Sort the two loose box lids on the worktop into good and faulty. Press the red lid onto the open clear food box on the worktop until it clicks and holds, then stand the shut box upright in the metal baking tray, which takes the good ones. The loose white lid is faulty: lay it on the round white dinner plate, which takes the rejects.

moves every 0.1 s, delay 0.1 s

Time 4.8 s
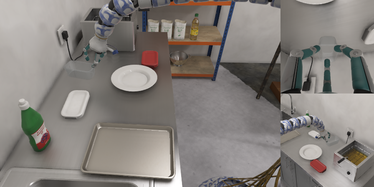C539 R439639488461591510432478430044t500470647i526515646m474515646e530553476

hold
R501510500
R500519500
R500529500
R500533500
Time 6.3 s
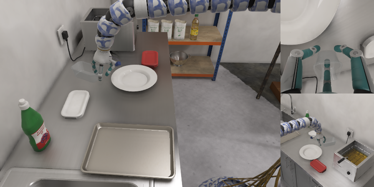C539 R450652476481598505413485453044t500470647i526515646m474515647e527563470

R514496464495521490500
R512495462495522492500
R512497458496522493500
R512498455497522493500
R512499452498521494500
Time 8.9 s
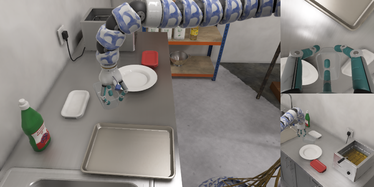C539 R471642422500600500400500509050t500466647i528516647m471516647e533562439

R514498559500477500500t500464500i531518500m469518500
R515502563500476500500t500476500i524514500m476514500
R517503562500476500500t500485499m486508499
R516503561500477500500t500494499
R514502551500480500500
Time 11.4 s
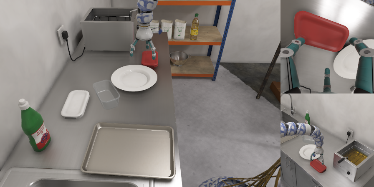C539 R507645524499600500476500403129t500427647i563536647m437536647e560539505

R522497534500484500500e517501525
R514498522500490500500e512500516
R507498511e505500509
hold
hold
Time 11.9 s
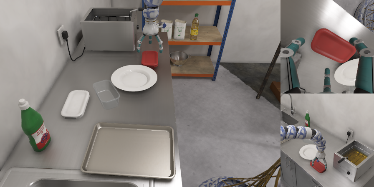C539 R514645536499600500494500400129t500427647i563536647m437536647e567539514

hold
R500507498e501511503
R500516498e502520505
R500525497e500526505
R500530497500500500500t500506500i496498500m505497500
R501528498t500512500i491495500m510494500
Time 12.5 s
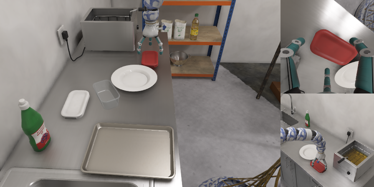C539 R514649536500600500494500400129t500427647i563536647m437536647e568543515

R501523498t500511500i491495500m510494500
R500514497t500508500i491495500m510495500
R500507498t500501500i501501500m501500500
Rt500501501i490495501m510495501
Rt500509501i479489500m521489500
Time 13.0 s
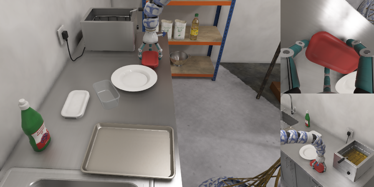C539 R515657535500600500494500400110t500438647i556532647m445531646e566549516

Rt500517501i471484498m529484498
hold
hold
R500490499
R499480497i472487499m528487498
R494469492500499500500
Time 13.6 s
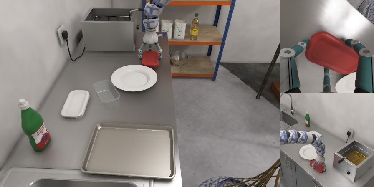C539 R515657535500600500494500400106t500439648i555529647m447528647e566549516

R489465484500497500500e494478490
R478471471500495500500e484480481
R469480457501493500500e475486471
R461487446501491500500e470495466
R459491442501490500500e469499464
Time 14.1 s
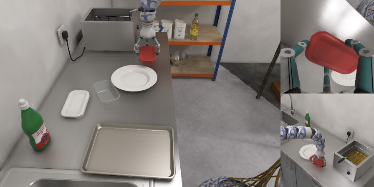C539 R509646528499600501499501400106t500439648i555529647m447528647e564541510

R459491441501490500500
R460492441500490501500i471488498m528488497
R460491441501490501500
R461491441501491501500
R461490440501491501500
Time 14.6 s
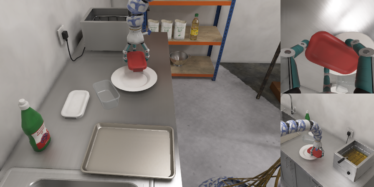C539 R492643504499600502513502401106t500439648i555529647m447528647e551541495

R462491439501490501500
R462492439501490501500
R463493439501490501500
R463494438501490501500
R463494440501490501500
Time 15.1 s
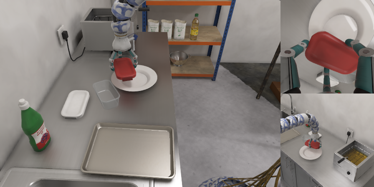C539 R476639480498600503526503404106t500439648i555529647m447528647e539543478

R464496441501491501500
R466498443501491501500
R470499448501492500500i471489499m529489498
R472498453502492501500
R475498458502493501500
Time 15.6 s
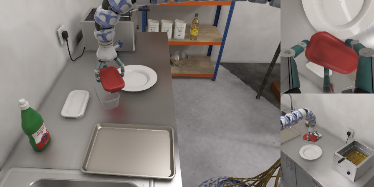C539 R461638456497600503539504408106t500439648i555529647m447528647e527548459

R480500465501494501500
R486500473
R492499485501498501500
hold
hold
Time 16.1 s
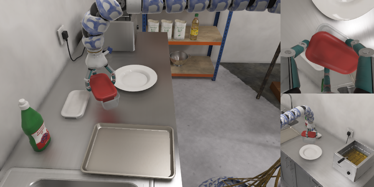C539 R453638443496600504546505411106t500440648i555530647m447529647e520551446

hold
hold
R506501504i470488498
R512503508500501500500
R516505512
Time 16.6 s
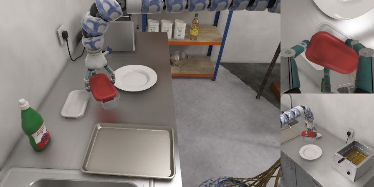C539 R453638443496600505546507411106t500440648i555530647m447529647e520551446

R516505512499501500500
R512508508
R507510504
R504509500
hold
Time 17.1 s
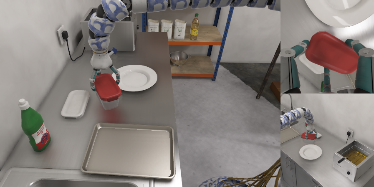C539 R457641447496600505545506411106t500440648i555530647m447529647e524551451

R500501500
R499499502500500501500i469489498m530489497
R499499504499500502500
R499500505498500503500
R500502504495500505500
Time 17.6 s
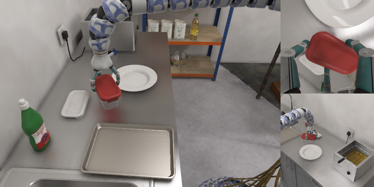C539 R457642448495600504545506411106t500440648i555530647m447529647e524552452

R500504503493500507500
R501505503492500505500
R501505501
R499504500496500500500
R498503498
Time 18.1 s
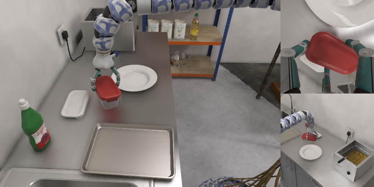C539 R457644449489599496545501411106t500440648i555530647m447529647e528555459

R497501497
R496500497
R496500496501499498500
R496501497502500496500
R496502497503500495500
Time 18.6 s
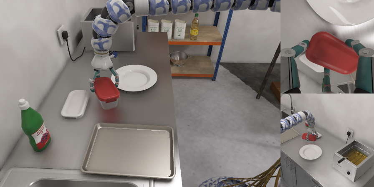C539 R455645448491599495545500411106t500440648i555530647m447529647e527557458

R496502497504500494500
R498502497504500494500
R499502498504500494500
R500502498
hold
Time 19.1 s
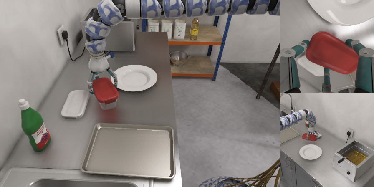C539 R454646448499600499545500411106t500440648i555530647m447529647e520557451

R501500499
Rt500513500
R501499499
hold
R501500499t500519499i461485495m537485494
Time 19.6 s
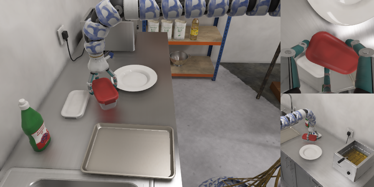C539 R454646447500600500545500411106t500440648i555530647m447529647e518558448

R501503500t500521499i460484495m539484494
R501505500i459484494
R501506499m540484493
R502506499i459483494
R502506499
hold
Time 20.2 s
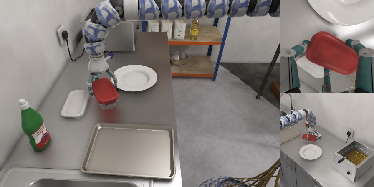C539 R454647447500600500545500411105t500441648i554530647m447529647e518558448

hold
R501498499
R501490499
R501480499
R501472500
R501471500
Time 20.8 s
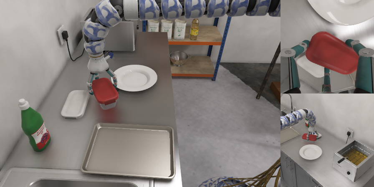C539 R454645447500600500545500411105t500441648i554530647m447529647e518557449

R501476500
R501484499
R501491500
hold
hold
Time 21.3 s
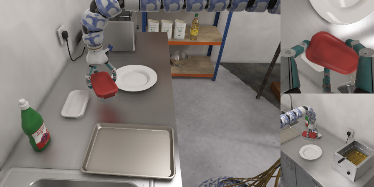C539 R454637447500600500545500411105t500441648i554530647m447529647e519551450

hold
R504498490500497500500
R509499479500495500500
R515499463500491500500
R520499451499488500500
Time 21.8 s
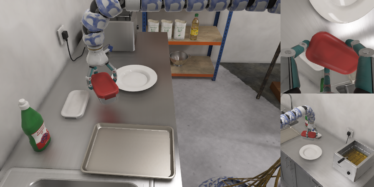C539 R455637444500600500548501412105t500441648i554530647m447529647e519551449

R524499442499485500500
R526499437499484499500
R527499435500483499500
R527499433500483499500
R527500434499483500500t500519499i458483494m541485493
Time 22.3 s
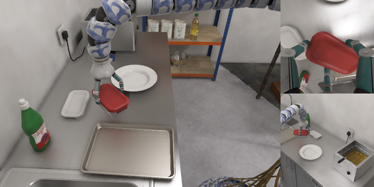C539 R464637420500600501565501424105t500441648i554530647m447529647e526549439

R527500433499483500500
R527500434499484499500
R527500434500484499500
R527500435500484499500
R526500437500484500500
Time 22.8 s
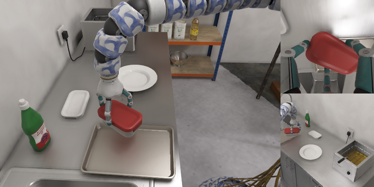C539 R475637392500600500581500442105t500441648i554530647m447529647e531549424

R522502446499485500500
R518506457499488500500
R512513472
R507518485
R503520493500499500500
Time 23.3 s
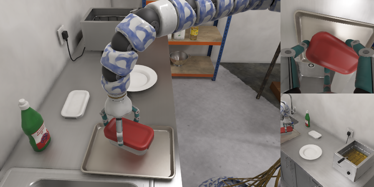C539 R482640374500600500590500457105t500441648i554530647m447529647e535551410

R502519497
R501513499
hold
hold
R501500499t500513501i468486498m531486497
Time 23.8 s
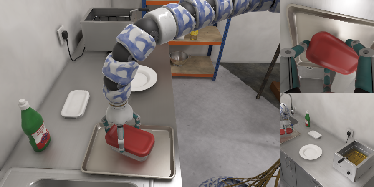C539 R483646373500600500590500457105t500441648i554530647m448530647e535554408

R501499499t500505501i489496501m511496501
Rt500499500i501501500m499501500
Rt500497500i502502500m497502500
Rt500495500i504502500m496502500
Rt500487499i509506500m490506500
Rt500489499i510507500m492506500
Rt500493499i503503500m495504500
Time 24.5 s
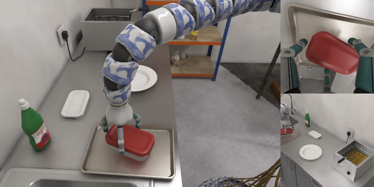C539 R483646373500600500590500457125t500430648i563535647m440534647e535554408

Rt500499499i498500499
hold
R501499500
R501499501
hold
hold
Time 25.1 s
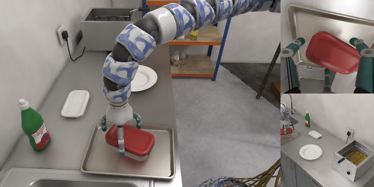C539 R483646373500600500590500457129t500427646i563536646m437537647e535554408

hold
R502489499
R500479501500501501500
R493472507500507502500
R484474517500514505500
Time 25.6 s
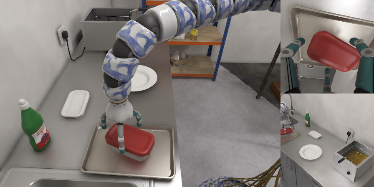C539 R483642373499600500590500457130t500427646i563537646m437537647e535553409

R473484527499523507500
R465495536499530510500t500506500i494496500m504498499
R460502541498535512500t500512500i489493500m509494499
R458505543498537512500t500511500i489493500m509494499
R456505544496537513500t500508500i495497500m504497500
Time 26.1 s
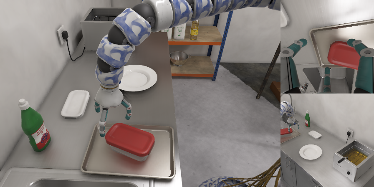C539 R470638386488599501568509427113t500436647i555532646m443533646e534549416

R456505544495537514500t500504500i497498500m505497500
R456505544494537515500t500496501i494497501m507497501
R456505545493537515500t500506501i482490499m519489500
R456505544491536515500t500502500i499500500m501500500
R456504544490536515500t500509500i494497500m507496500
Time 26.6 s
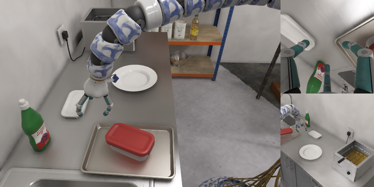C539 R451640404471596504520510403089t500441648i542524646m457525647e529549424

R456504544489535515500t500499499i509505500m492505500
R456504544487534516500
R457505542487533516500
R459505541486531515500
R467505533489526513500
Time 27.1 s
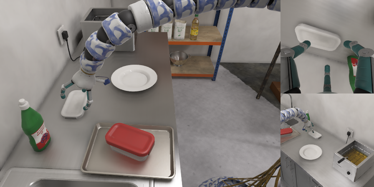C539 R432642422455589506471492405099t500442646i550529646m450529647e524554432

R476504525491520510500
R485500513
R493498508498506504500
hold
R501500500
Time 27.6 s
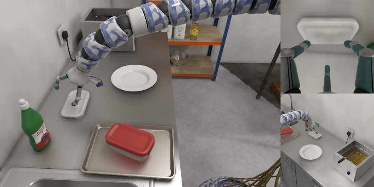C539 R423643431448585508452479415100t500442646i550529646m450529647e522561436

hold
hold
hold
R501506499
R501512499
R501518498500499500500
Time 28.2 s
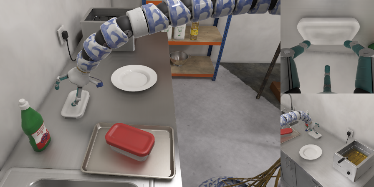C539 R423644431447585509452479415100t500442646i550529646m450529647e522562436

R502520498
R502519500
R503515499500500500500
R507508500500500498500
R514503501500501495500
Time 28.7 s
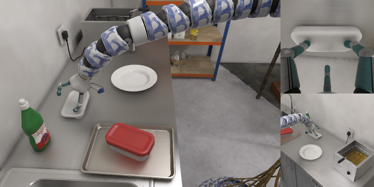C539 R424652430447585508453479414100t500442646i549529646m450529647e522568435

R523504501499501490500
R532504501499501487500
R539505500498501484500
R544505500498501482500i503498501
R542505500498501483500t500498501i503497501
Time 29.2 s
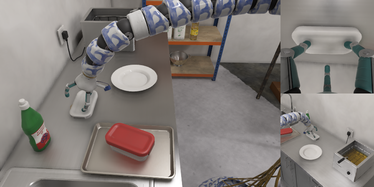C539 R434653431461592508449486415099t500443646i548531646m450529647e522563436

R537505499499501485500i504497501
R528504500499501488500
R520504500499501491500i505498500
R513503500t500499500
Ri505498500
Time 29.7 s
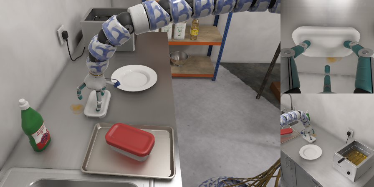C539 R448654431478597507446494416100t500442647i549529647m450529647e523560438

Ri504499500
Ri504499500
Ri504500500
hold
Ri503501500
R501498500t500500499
R501490500t500501499
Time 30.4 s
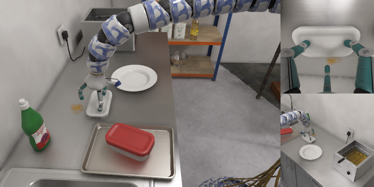C539 R449654431480598506446494416101t500441647i551527647m450529647e523560438

R501485501501497499500t500487499i514508499m489506500
R502482503501492497500t500485500i514509499m487507500
R504485506501487495500i508507500
R505490508501483494500t500496500
R505493509501481493500
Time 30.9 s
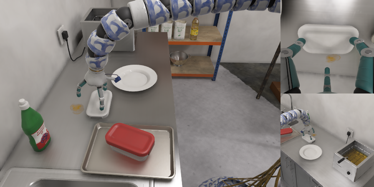C539 R449649432482598506452497412129t500428646i565536646m438535647e523557440

R506494509500480493500
R506494510500480493500
R505495510500480493500
R506496510500481493500
R506497508499483493500
